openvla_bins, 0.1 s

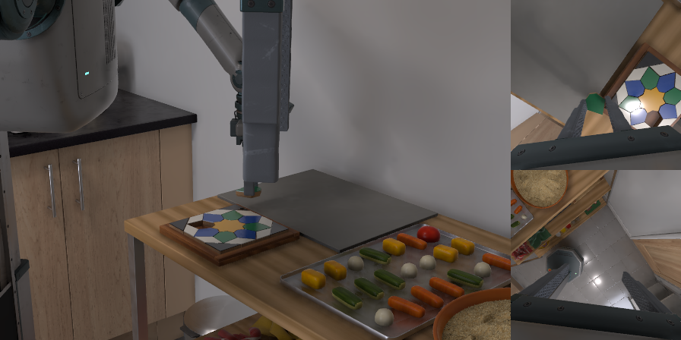R 11 -25 571, -1 95 32, -10 31 -94, 128. L -10 37 1670, 0 95 32, -13 32 -94, 45. Base. Camera 1487, 1 -95 -32

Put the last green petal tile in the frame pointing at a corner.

128 128 128 128 128 128 255 114 135 109 129 139 133 81 128 128 128
